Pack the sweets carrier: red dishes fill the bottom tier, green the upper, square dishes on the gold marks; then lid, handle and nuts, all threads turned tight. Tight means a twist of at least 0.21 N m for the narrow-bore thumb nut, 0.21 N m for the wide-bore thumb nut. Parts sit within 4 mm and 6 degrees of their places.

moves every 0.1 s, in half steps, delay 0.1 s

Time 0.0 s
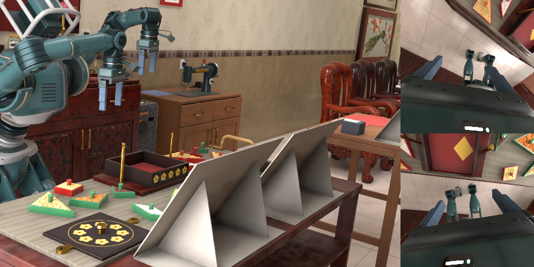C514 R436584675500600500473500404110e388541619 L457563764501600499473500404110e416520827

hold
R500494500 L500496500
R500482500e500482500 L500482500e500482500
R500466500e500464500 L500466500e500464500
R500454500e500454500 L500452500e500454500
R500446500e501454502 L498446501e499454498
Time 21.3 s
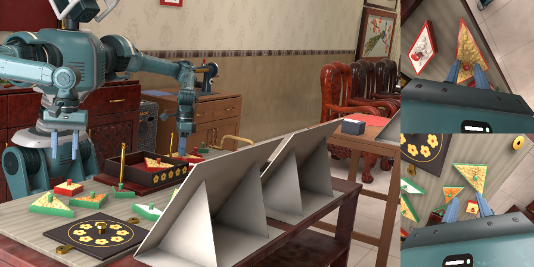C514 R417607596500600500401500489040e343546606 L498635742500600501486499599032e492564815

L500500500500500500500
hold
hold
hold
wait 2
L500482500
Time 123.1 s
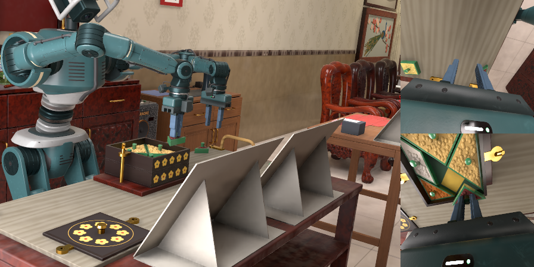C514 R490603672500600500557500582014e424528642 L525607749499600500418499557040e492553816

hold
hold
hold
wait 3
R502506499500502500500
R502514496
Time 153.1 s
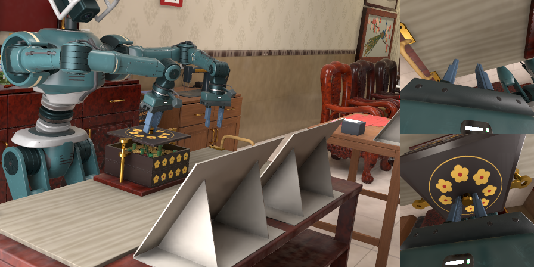C514 R468601674478596516442500418025e416541628 L525607749500600500409500458040e492544816

R500510500
R500508500
R500504500
hold
hold
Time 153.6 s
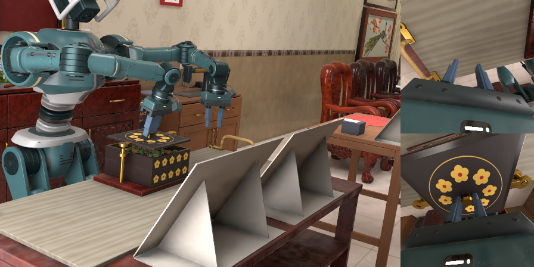C514 R468604674478596516442500418025e416543628 L526607749500600500409500458040e492544816

R500506500
R500514500
R500522500
R500524500
R500522500
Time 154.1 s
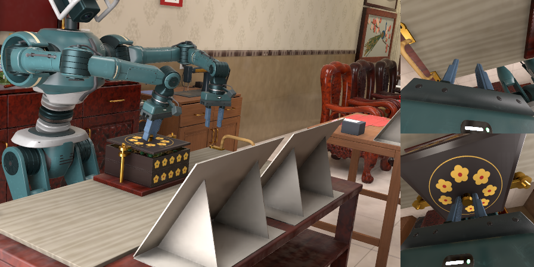C514 R468608674478596516442500418025e417545628 L526607749500600500409500458040e492544816

R500514500
hold
hold
hold
R500502500500500500516
hold
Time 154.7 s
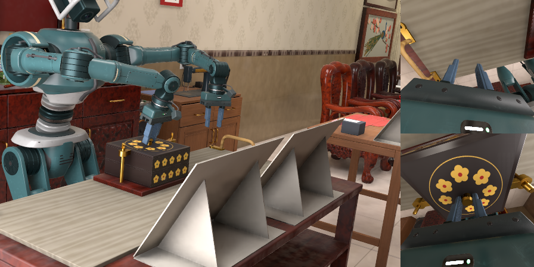C514 R468610674477596516442500418025e417546628 L525607749500600500409500458040e492544816

hold
hold
R502490499 L506500505502498496496
R503472498 L518500519507492493500
R499460484499504498500 L537500543516482484500
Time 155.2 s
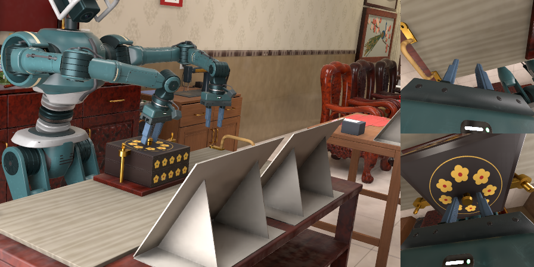C514 R469609674477596516442500418041e417546628 L526607750501600501410502457036e492544816

R484458463498510497500 L560500568527472476500
R464468435497518495500 L577498590538464471500e503490493
R444484410495528493500 L588500605545460471500e511490480
R431498397493534493500 L586508606548462471500e515494473
R427500395493534493500 L575524597546468478500
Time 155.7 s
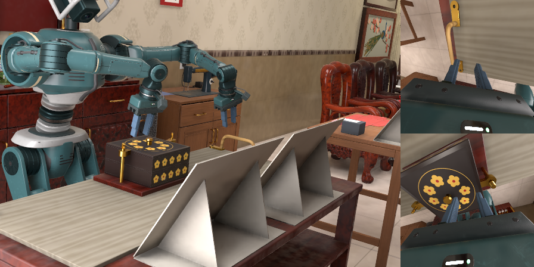C514 R458601655486598516427500432041e398540614 L547607775519590540433541439036e494543813

R427502392491534494500e386492452 L556534573536478485500
R429500391491534494500 L531538537519488492500
R426500391489534495500 L511532512508496497500
R425500392489534495500 L501516502
R426502391489536495500
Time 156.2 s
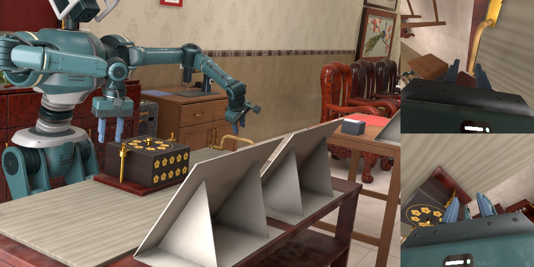C514 R440601629495599511411500455041e373540605 L554615785519580557443556440036e497545807

R427502392489534498500 L500500500
R427504392489534498500e411506506
R431510397489532498500
R446516418492524499500
R465524449494516502500
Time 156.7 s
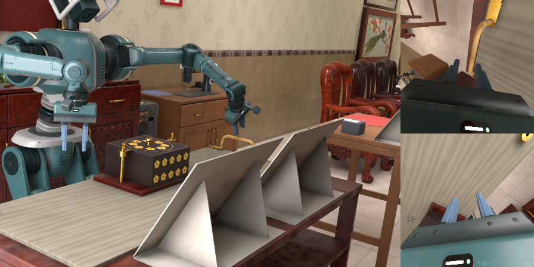C514 R420603601500600502401501485041e347543605 L554615785519580556442556440036e497546807

R486522476496508501500
hold
R500502500
hold
hold
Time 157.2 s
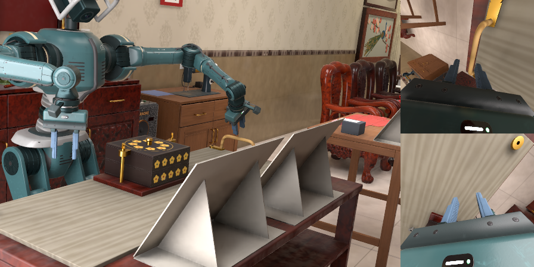C514 R417607596500600500401500490041e343546606 L554615785519580556442556440036e497546807

hold
R500500500 L501514502
L503530505500498500500
L505542511
L506544515
L505538518
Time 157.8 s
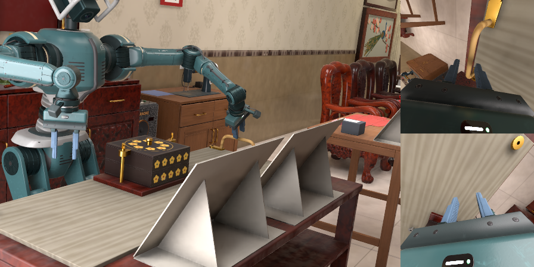C514 R417607596500600500401500490041e343546606 L555620786519580557443556440036e497548806

L506528515
L502514510
L501504504
hold
L500500500500500500464
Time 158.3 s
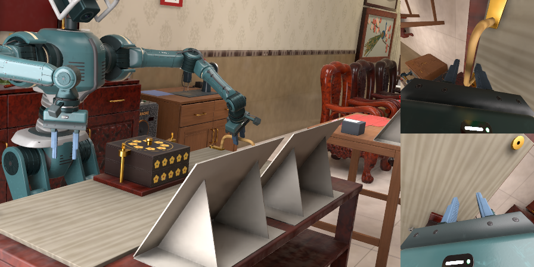C514 R417607596500600500401500490041e343546606 L556626789519580557443556440036e498550806

hold
hold
hold
hold
hold
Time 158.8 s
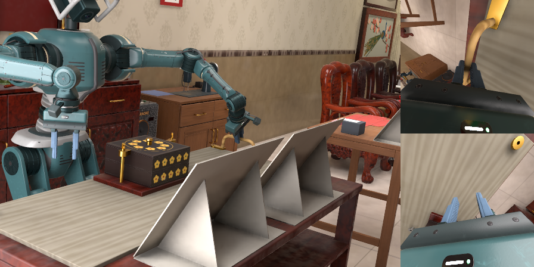C514 R417607596500600500401500490041e343546606 L556626790519580557443556440014e498550806

hold
hold
L500482500
L500460500
L502424499
L500394497e488460518
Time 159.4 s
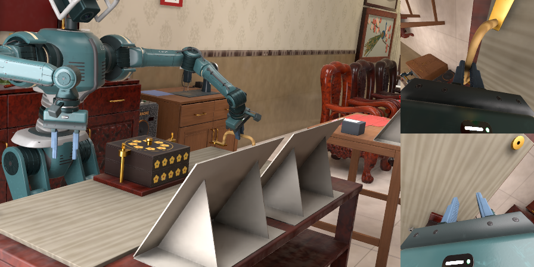C514 R417607596500600500401500490041e343546606 L556621789519580557443556440013e497549807

L494376492502496499500
L485378481502492499500
L464396459500482500500
L445416436500472500500
L431448414503464500500e519470443
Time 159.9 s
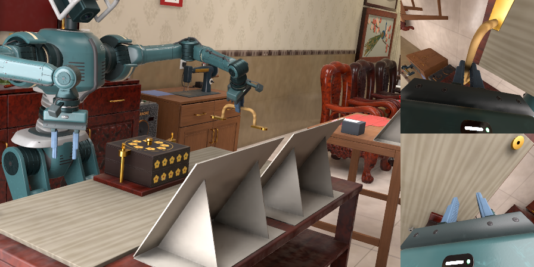C514 R417607596500600500401500490041e343546606 L551591783514581557449555434013e495540809

L423476403503460500500e520464427
L418492399501458502500e518466421
L415498399500456500500e514470422
L414500397500456500500e510474420
L414502394500456500500e507482419
